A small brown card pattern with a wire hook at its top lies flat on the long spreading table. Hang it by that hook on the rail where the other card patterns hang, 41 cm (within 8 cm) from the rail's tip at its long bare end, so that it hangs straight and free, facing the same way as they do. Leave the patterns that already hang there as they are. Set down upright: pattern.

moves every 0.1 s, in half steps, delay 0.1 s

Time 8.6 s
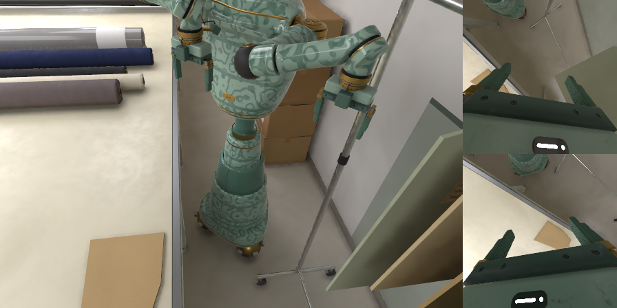C542 R473609448500600499580499440110e433558508 L573616405500600500580500440110e515586439

hold
R495500497499504498500 L506502500499504496500
R486502490499510496500 L518508499496508489500
R470504478498522492500 L536518495495518476500
R452506467496534487500 L556526493493528464500
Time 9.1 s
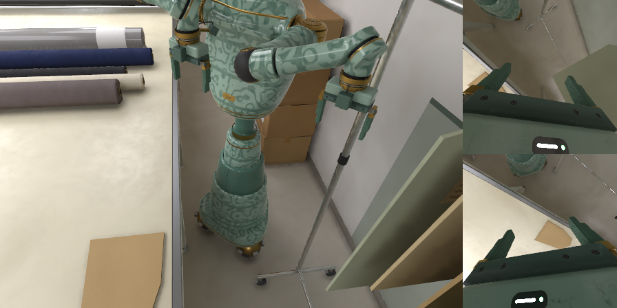C542 R471610447502600499577498436110e432559508 L576617405506600498577494436110e515589439

R438508454497542482500 L568524490496532453500
R430512448495548478500 L572514490497534442500
R427512445494552479500 L564496491504532438500
R422510442494554479500 L556476491511526434500
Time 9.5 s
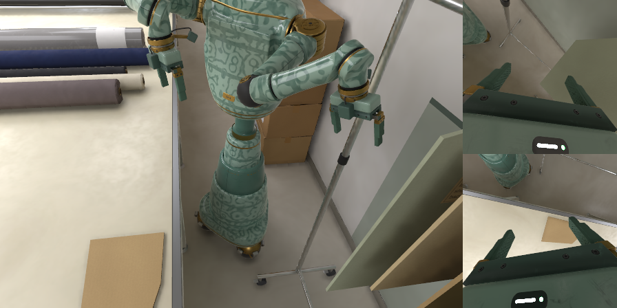C542 R458612437515599494551487415110e428565509 L590621402539591490553469421110e518609439

R427508445494554479500 L540454494517518434500
R432510448494556479500 L529436498524514434500
R442508453494556481500 L515420500531508436500
R450504459492554480500 L502408501535504435500
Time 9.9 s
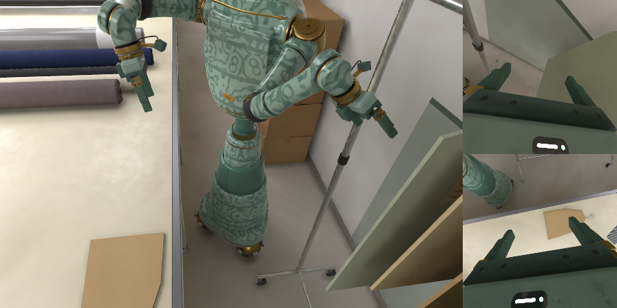C542 R443614426525595482511478403110e426572507 L597610401576565494524463410110e524626443

R458502465492554480500 L492402502539502436500
R462502470494554479500 L482400503540498438500
R466502471494554479500 L472398504540496440500
R466502471494554479500 L464400507542496439500
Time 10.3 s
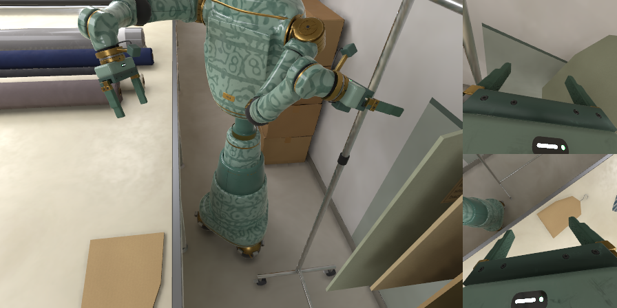C542 R433615419530590467469476408110e424577508 L595590401597525506511482402110e526630444

R464502471494554479500 L456404507543494441500
R464502471494554479500 L446410508543492441500
R464502471494554479500 L434420510542490439500
R462502472494554479500 L420432512539490436500
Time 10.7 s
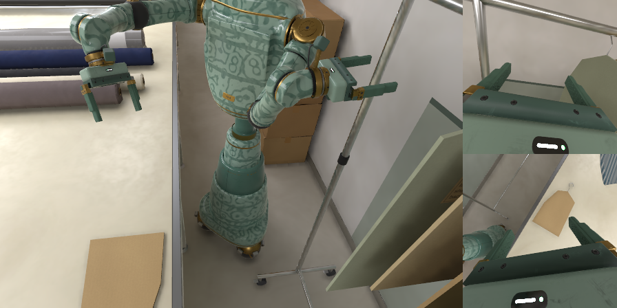C542 R426615412527583452432481429110e421581509 L584571402597480510512508401110e528634446

R462502472494554479500 L407456518533488438500
R462502472494554479500 L396482523527486439500
R463502474494552481500 L390516531520482442500
R466500477495548483500 L390546536511480446500
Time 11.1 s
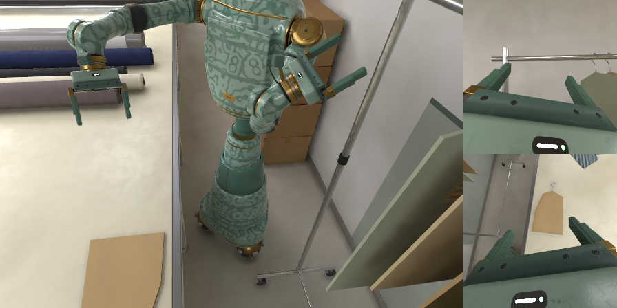C542 R417616406518577439408491461110e420584510 L564564406578438508527522406110e533644453

R474500483495536485500 L395570540501480456500
R482500489497524490500 L405586544493482462500
R489500493498514494500 L415594545488482468500
L427592543488484474500
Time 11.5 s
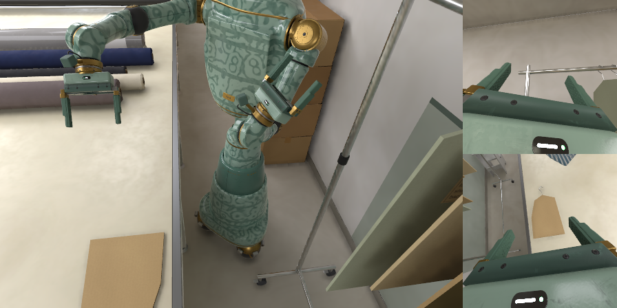C542 R412617403511575434401500484110e420585510 L543580414554417516545512411110e540655464

L448576535488486483500
L463552524490490488500
L481526514494494494500
L494508506
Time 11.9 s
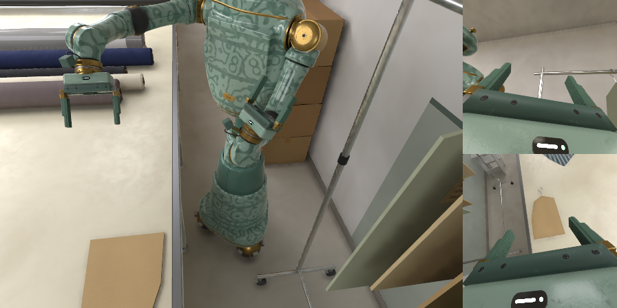C542 R412617403510574434401501485110e420585509 L533594420542413525553501415110e541658470

hold
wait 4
L501498502
hold
hold
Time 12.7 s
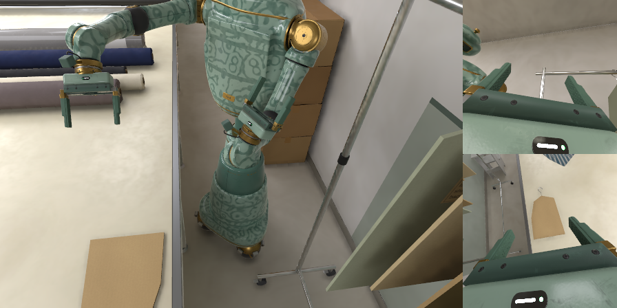C542 R412617403510574434401501485110e420585509 L532595421541413526553500415110e541658470

hold
R502502501 L501502502
R501506502e498512501 L501506502e504508499
R500514500e496518501 L500512500e505516496
R500520500e496522501 L500520500e503524497
R500524500e494526502 L500526500e503530497
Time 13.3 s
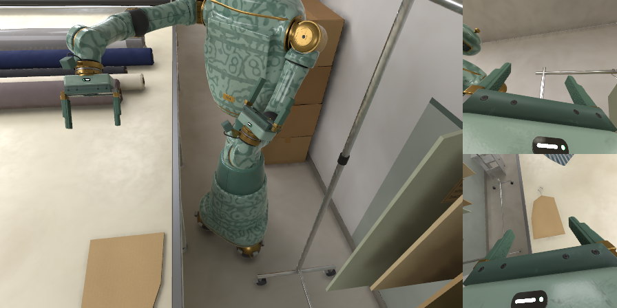C542 R412618403510574434401501485110e420588509 L532596421541413526553500415110e542660469

R501532502e492532502 L502532501e503536497
R501538502e490538501 L502538501e503542497
R500544500e490544501 L500544500e504546499
R500552500e490548501 L498550501e502548499
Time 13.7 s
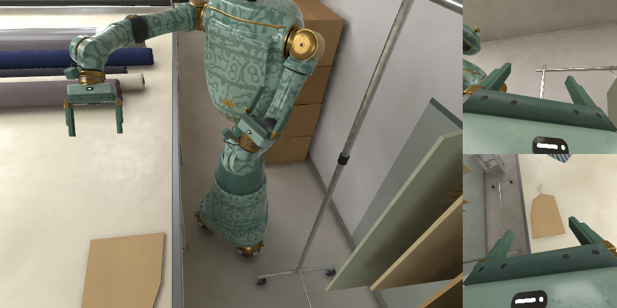C542 R412625403510574434401500485110e418594510 L532603421541413526553500415110e543667469

R500554500e488550502 L500554500e502548499
R500550500e488548502 L500550500e502548499
R501546502e488546502 L500546500e502548499
R501542502e488544502 L501542502e502548499
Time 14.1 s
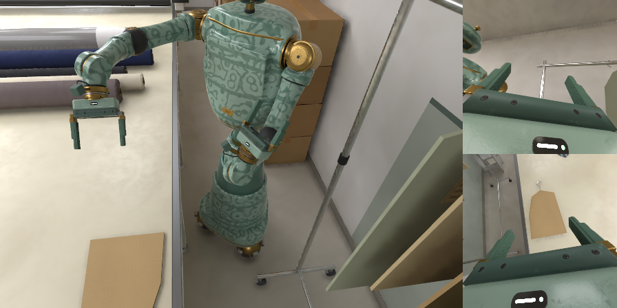C542 R412637402510574434401501485110e416604510 L532614421541413526553500415110e543677469

R500540500e487542500 L501540502e502546499
R500542500e489542499 L501542502e502546499
R500540500e487540500 L500540500e501546498
R501542502e487544500 L500542500e501548498
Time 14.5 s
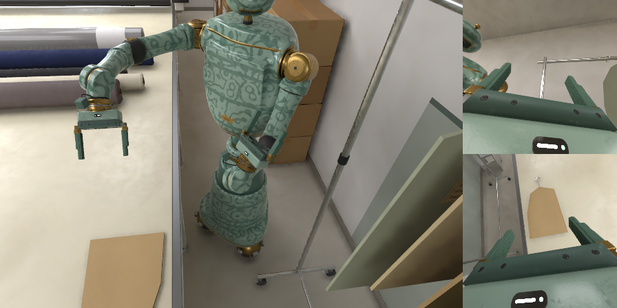C542 R412646402510574434401500485110e413614510 L532623421541413526553500415110e543687468

R501544502e485546500 L500544500e502548499
R500542500e487544500 L500542500e502548499
R500540500e487542498 L500540500e500548500
R500542500e485542500 L500542500e500548500
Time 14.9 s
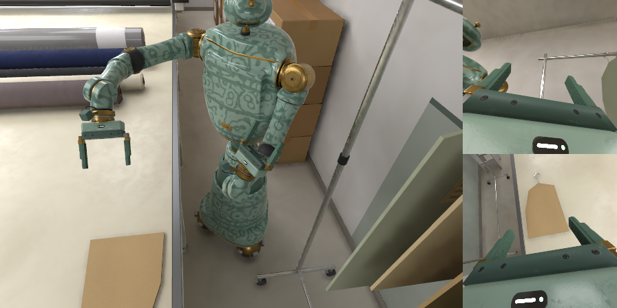C542 R412655402510574434401500485110e410623510 L532633421541413526553500415110e543697468

R501542502e485544498 L501542502e502548499
R501542502e485544498 L501542502e502548499
R502540501e487542498 L500540500e500548500
R500544500502500499500e485544498 L500544500502500499500e500548500
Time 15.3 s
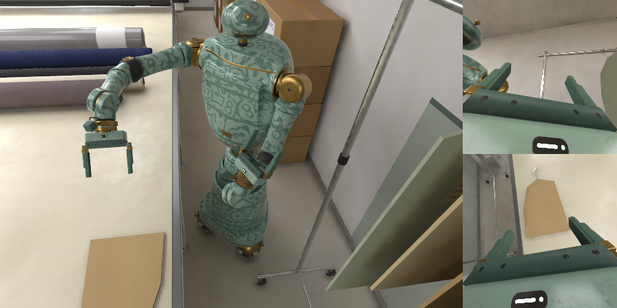C542 R412664402510574434401500485110e407632510 L532642421541413526553500415110e544707467

R500544500e485544498 L500542500e502548499
R501542502e485544498 L500542500e501548498
R501538502e483542499 L501538502e499546498
R500542500e483544499 L501542502e499546498
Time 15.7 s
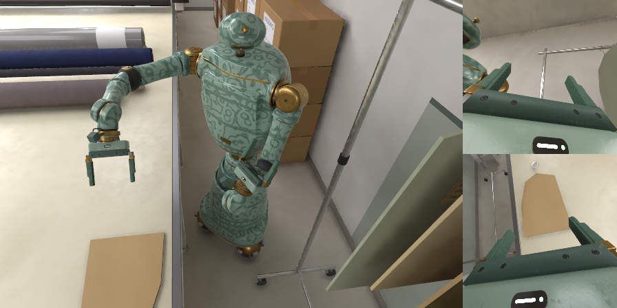C542 R412674402510575434401501486110e404642510 L532651420541412525553501415110e544718467

R500542500e483544499 L501544502e499548498
R502544499e483546499 L502544499e499548498
R502542501e483544499 L500542500e499548498
R501542502e483544499 L501542502e501548498
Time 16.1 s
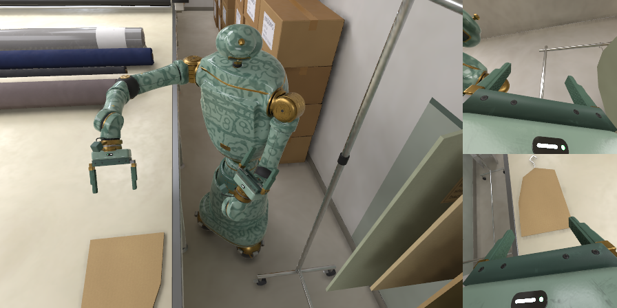C542 R412683402510575434401501485110e400651510 L532660420541412525553501415110e544728467

R500538500e482542497 L501540502e501548496
R500540500e482544497 L500540500e499548496
R501542502e482544497 L500540500e499548496
R501542502e482546497 L501542502e499548498
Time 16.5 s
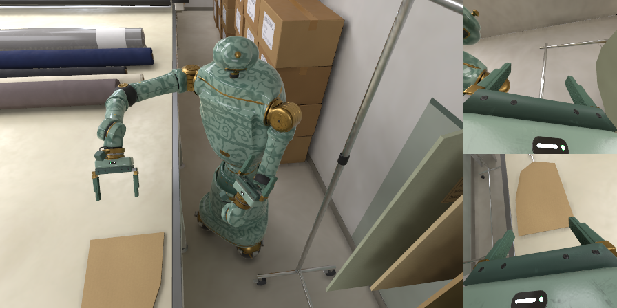C542 R412692402510575434401501485110e397660509 L532669420541412525553501415110e544738467

R502542501e482546497 L502542501e501548498
R500540500e482544497 L502542501e501548498
R500542500e482546497 L501544502e499548498
R501540502e482546495 L501542502e499548498
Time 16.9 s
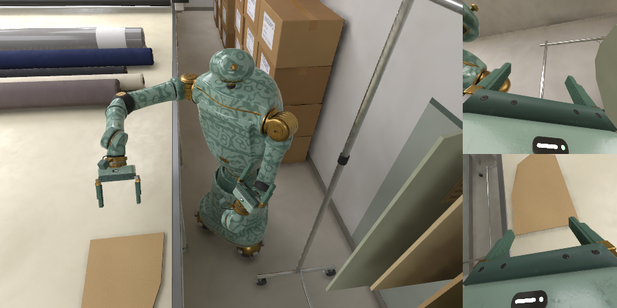C542 R412701402510575434401501486110e393670509 L532678420541412525553501415110e544748466

R502540501e482546495 L500540500e499546496
R501538502e482544497 L501540502e499546496
R501538502e482544495 L501540502e501546498
R501534502e482544495 L502536501498500501500e501546496
